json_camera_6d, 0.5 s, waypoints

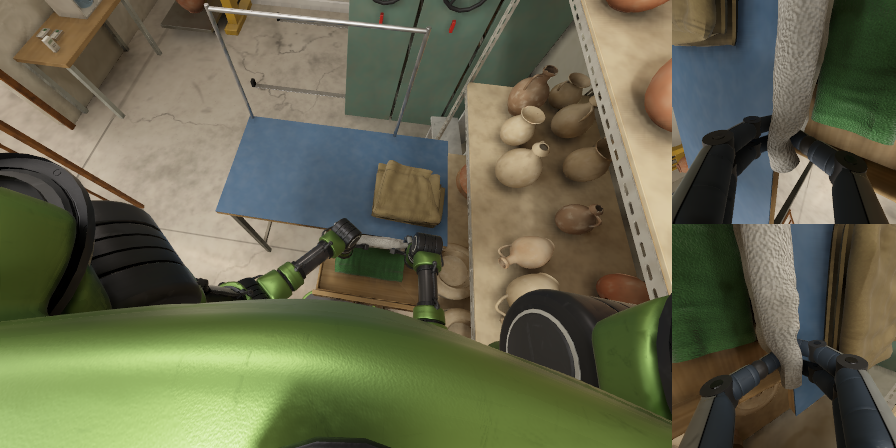R 283 89 988, 9 -20 98, 13 -97 -21, 7, tips 0 -10 142, 12 15 146, -12 14 145. L 40 53 1002, 8 -20 98, -13 97 21, 6, tips 0 10 142, 12 -14 146, -12 -13 146. Base. Camera 1800, 0 -35 -94
{"right": {"position": [0.283, 0.089, 0.988], "rotation": [-0.988, -0.146, 0.057, 0.131, -0.968, -0.214], "gripper": 0.007, "thumb": [0.000, -0.010, 0.142], "index": [0.012, 0.015, 0.146], "middle": [-0.012, 0.014, 0.145]}, "left": {"position": [0.040, 0.053, 1.002], "rotation": [0.988, 0.145, -0.055, -0.130, 0.968, 0.214], "gripper": 0.006, "thumb": [0.000, 0.010, 0.142], "index": [0.012, -0.014, 0.146], "middle": [-0.012, -0.013, 0.146]}, "base": [0.000, 0.000, 0.000]}

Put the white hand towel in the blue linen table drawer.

{"right": {"position": [0.277, 0.118, 1.031], "rotation": [-0.988, -0.145, 0.059, 0.122, -0.948, -0.295], "gripper": 0.000, "thumb": [0.000, 0.006, 0.134], "index": [0.012, -0.002, 0.139], "middle": [-0.012, -0.002, 0.138]}, "left": {"position": [0.033, 0.082, 1.045], "rotation": [0.987, 0.151, -0.060, -0.127, 0.947, 0.294], "gripper": 0.000, "thumb": [0.000, -0.007, 0.134], "index": [0.012, 0.003, 0.138], "middle": [-0.012, 0.004, 0.138]}, "base": [0.000, 0.000, 0.000]}
